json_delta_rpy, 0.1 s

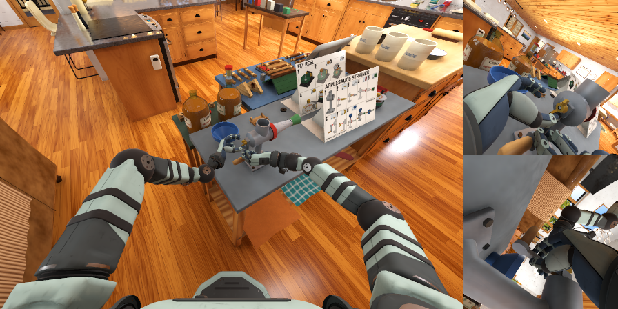R 623 -68 101, 82 50 -27, -51 86 3, 4, tips 13 30 105, 20 46 105, 5 48 105, -8 37 47. L 639 -36 151, 33 -94 -1, -94 -33 -1, 47, tips 14 -8 104, 20 -68 105, 5 -68 105, -8 -33 56. Base. Head 0 50. Camera 133 -1 678, 64 0 -77, 0 -100 0

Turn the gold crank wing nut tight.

{"right": {"grip": 0.00}, "left": {"position": {"x": -4.5, "y": 4.7, "z": 0.1}, "rotation": {"roll": -0.5, "pitch": 1.2, "yaw": 0.4}, "grip": 0.53, "thumb": {"thumb_x": -0.5, "thumb_y": -1.5, "thumb_z": 0.0}}}
